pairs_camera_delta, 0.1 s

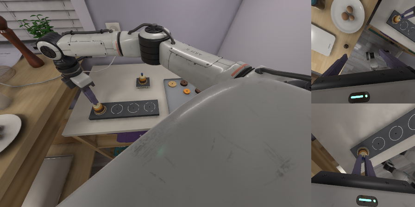R -302 -13 529, 0 61 79, 81 46 -35, 12. L -419 96 177, 0 60 80, 74 -54 40, 128. Base. Head -42 53. Camera 516, 0 -60 -80

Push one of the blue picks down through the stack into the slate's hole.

R: position x=+0 y=+5 z=+6 rotation rx=+0.1 ry=+0.0 rz=+0.0 grip=-4 | base forward=+0 left=+0 turn_left=+0.0 | head pan=+0.1 tilt=+0.0
